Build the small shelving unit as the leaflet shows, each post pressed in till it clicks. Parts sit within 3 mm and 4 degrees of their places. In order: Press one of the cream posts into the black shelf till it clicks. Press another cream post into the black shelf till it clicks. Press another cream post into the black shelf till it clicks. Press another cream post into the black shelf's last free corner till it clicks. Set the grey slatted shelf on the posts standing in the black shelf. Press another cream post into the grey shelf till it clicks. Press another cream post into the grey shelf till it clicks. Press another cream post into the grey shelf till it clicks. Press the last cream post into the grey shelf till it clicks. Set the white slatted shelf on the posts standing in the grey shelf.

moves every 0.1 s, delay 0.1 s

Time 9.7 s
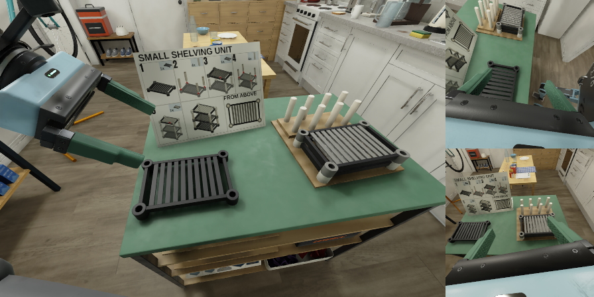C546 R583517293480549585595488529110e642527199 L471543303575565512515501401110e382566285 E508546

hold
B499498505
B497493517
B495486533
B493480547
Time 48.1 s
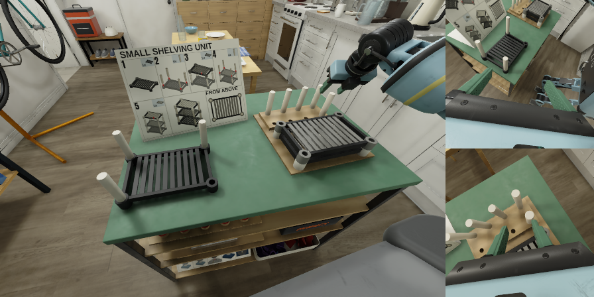C546 R598575394507583555599499488049e623550296 L417543276562565543556501417110e365567206 E483546

R511502505
R503500502
hold
hold
R501508503
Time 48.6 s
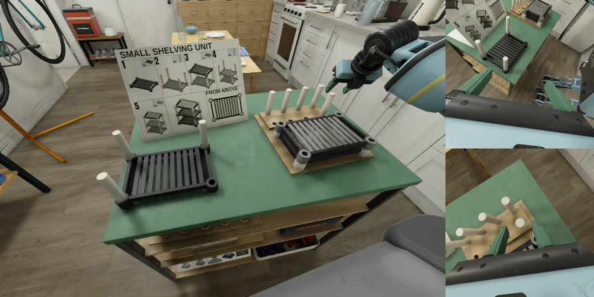C546 R603576396508583555599499486049e623550296 L417543276562565543556501417110e365567206 E483546

R501516507
R501524510
R502528511500501500495
R502526510
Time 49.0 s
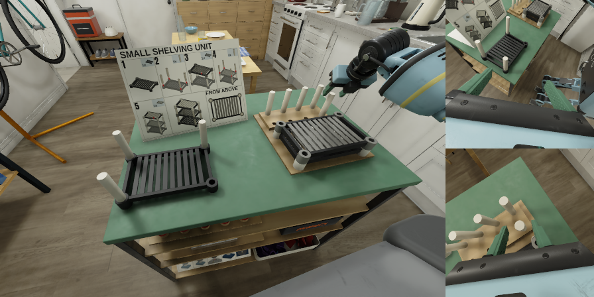C546 R603582399508583555599499486049e621552297 L417543276562565543556501417110e365567206 E483546

R501522508500500500496
R501517506
R501514504
R500508502
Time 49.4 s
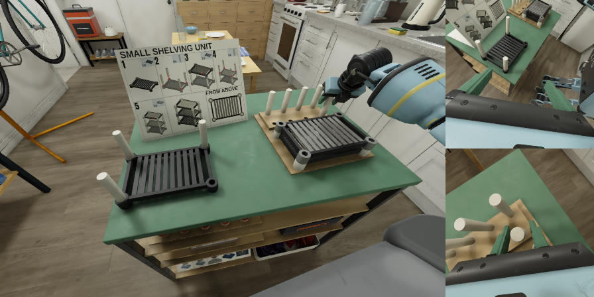C546 R604592402509583554599499485040e619555299 L417543276562565543556501417110e365567206 E483546

hold
R500500500
R500500500500500500460
hold
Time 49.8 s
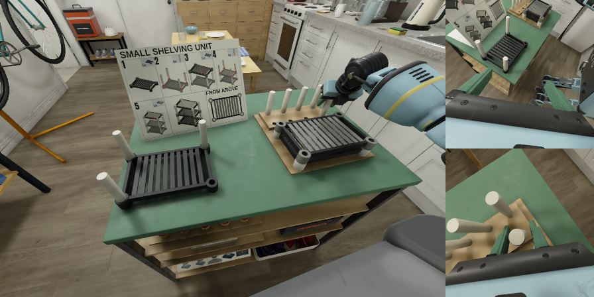C546 R604594403509583555599499485040e618556299 L417543276562565543556501417110e365567206 E483546

hold
hold
hold
hold
R500488500500498500500
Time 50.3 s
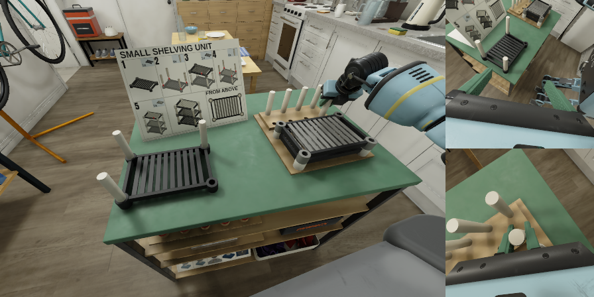C546 R604594403509583555599499485021e618556299 L417543276562565543556501417110e365567206 E483546

R497476498500495500500
R488470491500493500500
R478472482500491500500
R468477473500490500500
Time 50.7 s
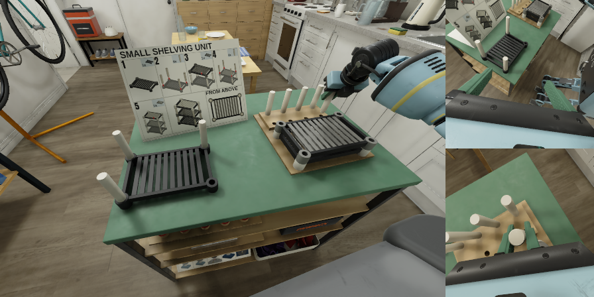C546 R600584400504583555600499494021e620553298 L417543276562565543556501417110e365567206 E483546

R461484467499491501500
R458489464499491500500
R457490464499491500500
R456491464499491501500
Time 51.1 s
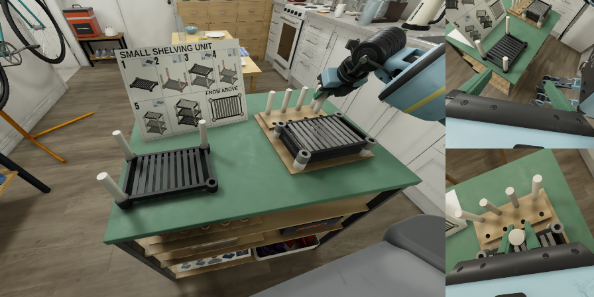C546 R583577386497583555600499508021e625552294 L417543276562565543556501417110e365567206 E483546

R456491464499490501500e503495498
R457492463499490500500
R457492463499490500500
R455494463499490500500
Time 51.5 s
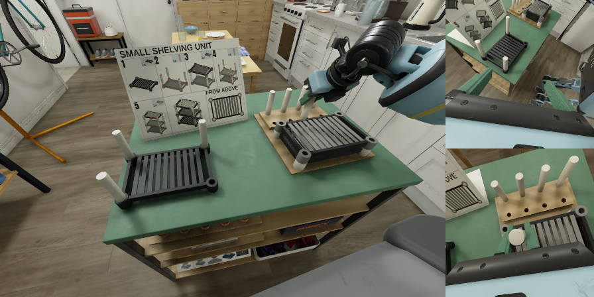C546 R564572370488584554598500522021e626550293 L417543276562565543556501417110e365567207 E483546

R455496463500491500500
R456499463500491501500
R457502464499490501500
R456505464499490500500
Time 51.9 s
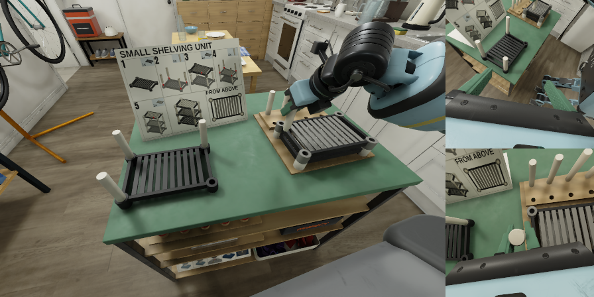C546 R544571354480584551593500536021e622551296 L417543276562565543556501417110e365567207 E483546

R456507463500490500500e481504515
R457509463500490500500
R458511464499491500500
R458513464499491500500
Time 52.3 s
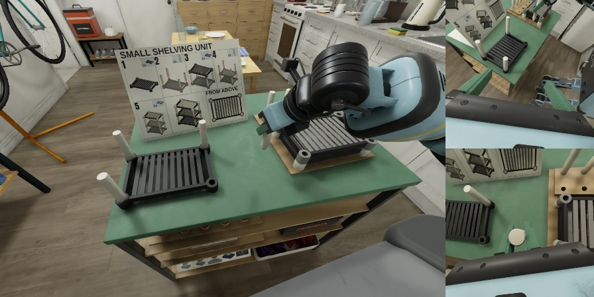C546 R525575338473584547587500549021e614554303 L417543276562565543556501417110e365567206 E483546

R458513464500490500500
R459512465500491500500
R462511468500492501500e465507514
R470509474500493501500
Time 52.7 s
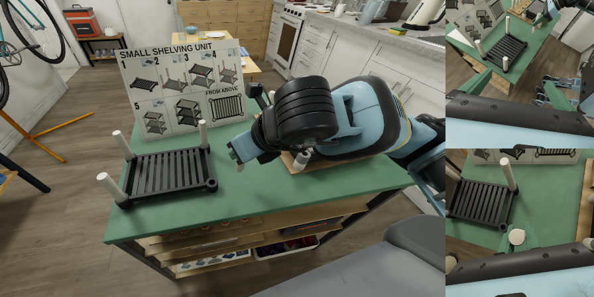C546 R507580322467584543579500561021e599559311 L417543276562565543556501417110e365567206 E483546

R480506482500495500500
R490503491
R497501497499499500500
R500500500
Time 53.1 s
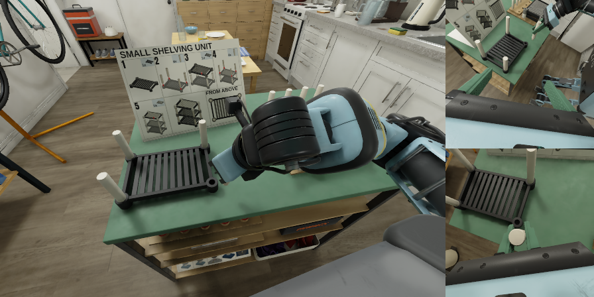C546 R499582316464584541576500565021e589560314 L417543276562565543556501417110e365567206 E483546

hold
R499500501
R491501505
R484503510
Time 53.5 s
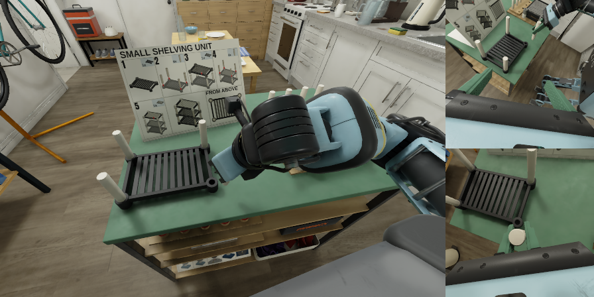C546 R499582316464584540575501566021e589560314 L417543276562565543556501417110e365567206 E483546

R481506511501500500500
R482509510
R488510507
R494510504
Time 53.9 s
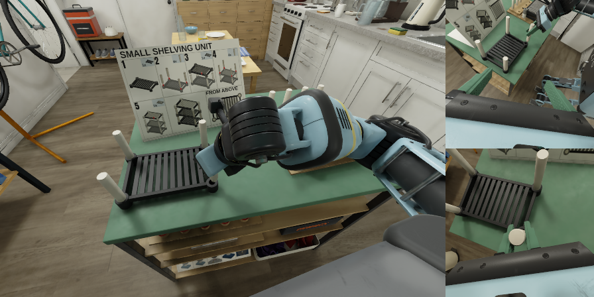C546 R491586321464584541575500566021e583562315 L417543276562565543556501417110e365567206 E483546

R498510502
R499510500
R500511500
R500512500
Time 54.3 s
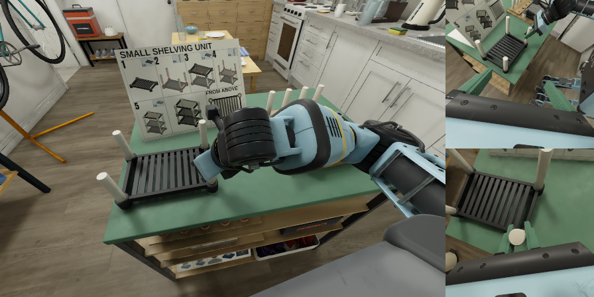C546 R490590321464584541575500566021e582565315 L417543276562565543556501417110e365567206 E483546

R500513500
R501513500
R500514500
hold
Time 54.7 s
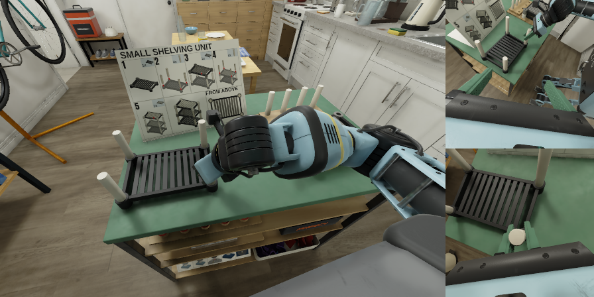C546 R490592322464583542575500566021e583567314 L417543276562565543556501417110e365567207 E483546

R500514500
hold
R500513500
R500507501
R500501501499500500525
R500500500
hold
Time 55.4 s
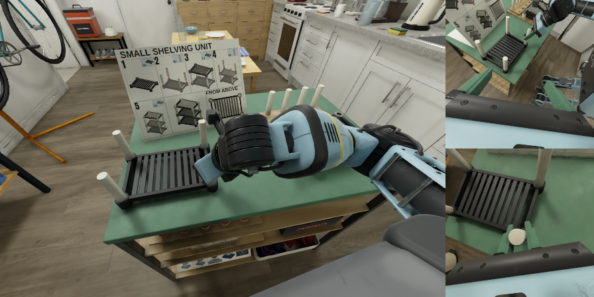C546 R490592321464584541575500566029e583566314 L417543276562565543556501417110e365567206 E483546

hold
R500497500
R503488497500501500500
R507477494500502500500
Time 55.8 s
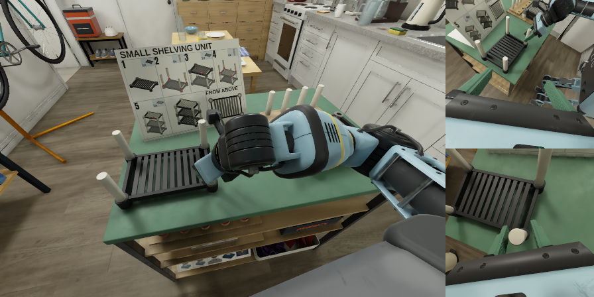C546 R490592321464584541575500566046e582566314 L417543276562565543556501417110e365567206 E483546

R515466493500504500500e502478504
R524460494500505500500
R536465501500506500500
R545475509500507500500
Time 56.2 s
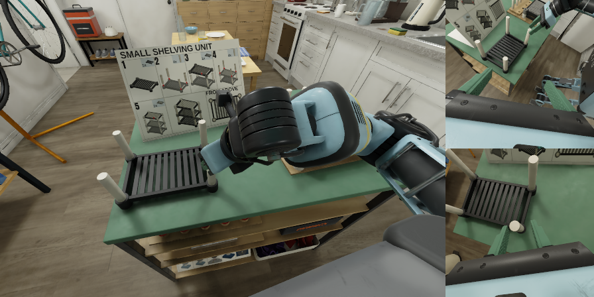C546 R496578319466583543579501562046e585559316 L417543276562565543556501417110e365567206 E483546

R551487516500506500500
R552497520500505499471
R552501522500505499500e556494470
R552502522500505500500
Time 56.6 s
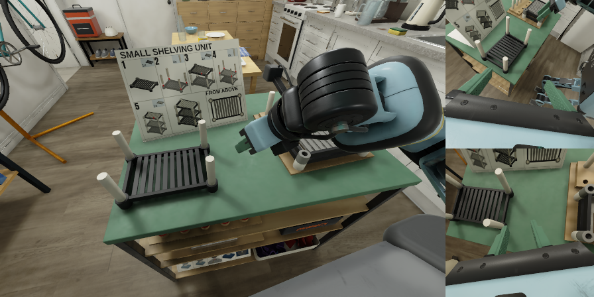C546 R517571325470583546584501554039e605555308 L417543276562565543556501417110e365567206 E483546

R552502523501505500500
R552503523501505500500
R551504522500505500500
R551504522500506500500
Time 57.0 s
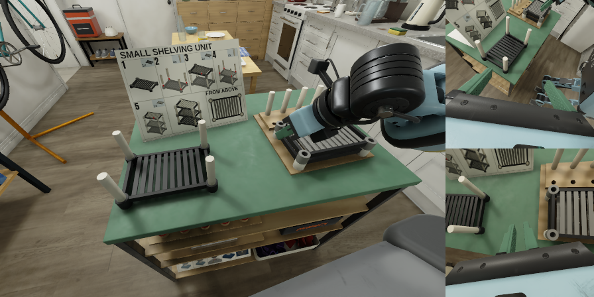C546 R540572335473583549588501548017e626551292 L417543276562565543556501417110e365567206 E483546

R551505523501506500500
R552507523501505500500
R552508522500505500500
R551509522500505500500
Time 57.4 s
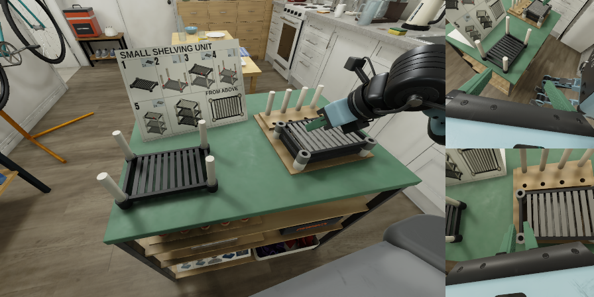C546 R564575345477582552592501540017e639545275 L417543276562565543556501417110e365567206 E483546

R551510522500505500500
R551511522500505500500
R551512521501506500500
R550513521501506500500e504497490
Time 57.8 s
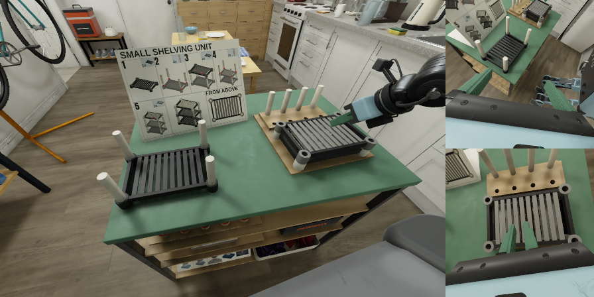C546 R587579354481583553594501533017e644539264 L417543276562565543556501417110e365567206 E483546

R548513521500505500500
R544511520501504500500
R536509515500504499500
R525506510500503499500
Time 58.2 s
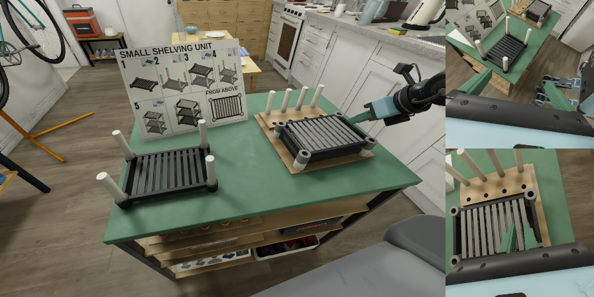C546 R608584363485582555597500526017e645538261 L417543276562565543556501417110e365567206 E483546

R512503505
hold
R500500500
hold
R500501501
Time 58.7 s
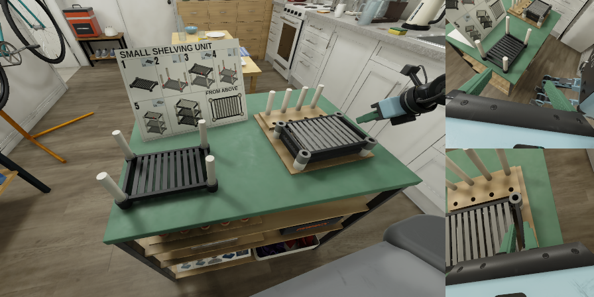C546 R615586366487582556597499523017e645538262 L417543276562565543556501417110e365567206 E483546

R499505505
R498511508
R498514507
R498513504
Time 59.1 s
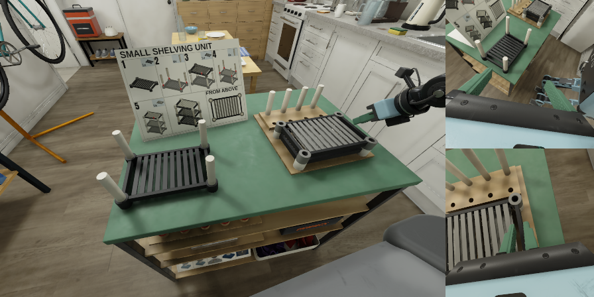C546 R615589368487582556597499523017e644539264 L417543276562565543556501417110e365567206 E483546

R499512502
R500512500
R500513500
R500512500
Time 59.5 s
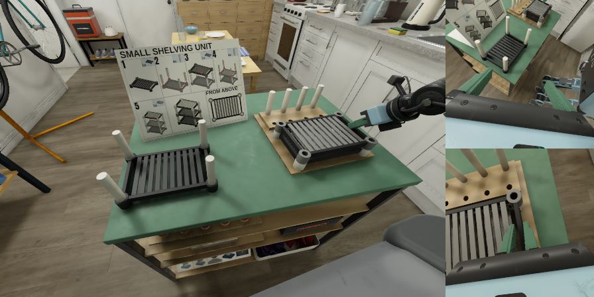C546 R614594369487582556597499523017e643541265 L417543276562565543556501417110e365567206 E483546

R500507500
hold
hold
R500500500500500501483
hold
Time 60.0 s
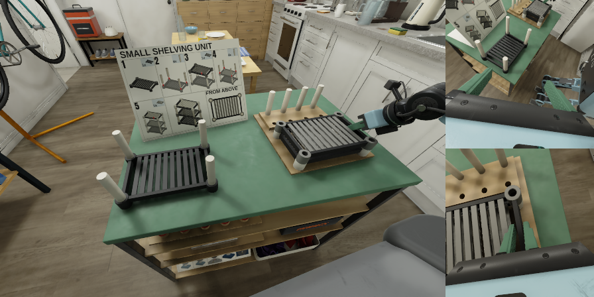C546 R614597369487582556597499523017e643541265 L417543276562565543556501417110e365567206 E483546

hold
hold
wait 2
R499488499
R496476498
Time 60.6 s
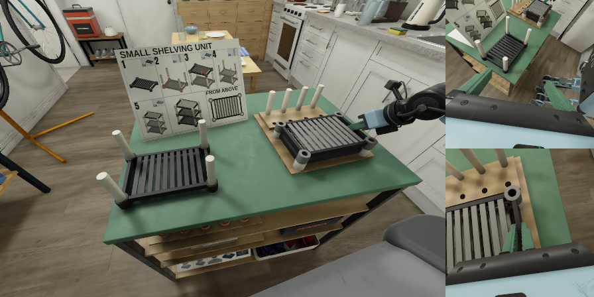C546 R614597369487582556597500523009e643541265 L417543276562565543556501417110e365567206 E483546

R483469496
R469469492500501501500
R459473490
R454478488
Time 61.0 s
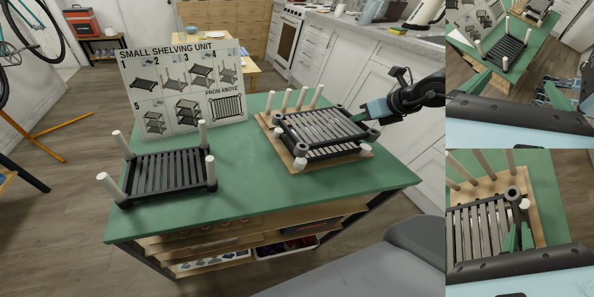C546 R607586367488582556597499523009e643540265 L417543276562565543556501417110e365567206 E483546

R453482488
R453482488499500501500
R452482488e489510524
R452482488e486508526
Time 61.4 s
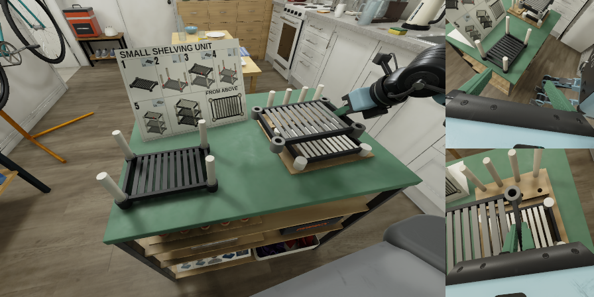C546 R586577362488582556598499522009e640544272 L417543276562565543556501417110e365567206 E483546

R452483488e482508529
R452485488
R452486488500500501500
R451488487
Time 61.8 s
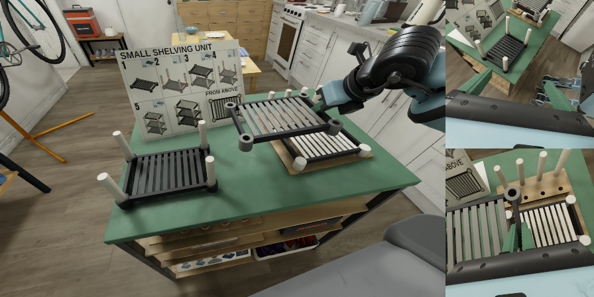C546 R565570357488582555598500522009e632549285 L417544276562565543556501417110e365568206 E483546

R450490487
R450493487e464503533
R450496487499500502500e463501530
R450497487e459501528
